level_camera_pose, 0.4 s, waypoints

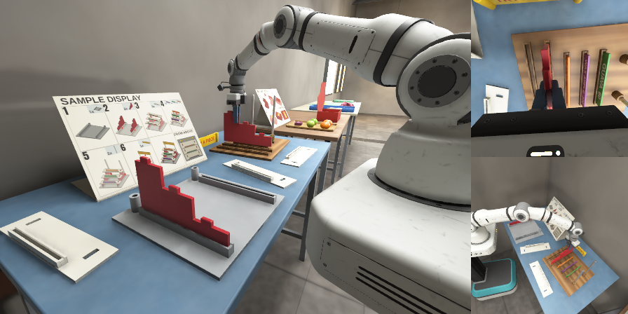R 6 158 994, -1 100 0, 43 0 90, 8. Base. Camera 1100, 0 32 95, 100 -1 0
R502540498499600500543500590008 B500500500

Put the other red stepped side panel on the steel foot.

R497537463500600500546500589000
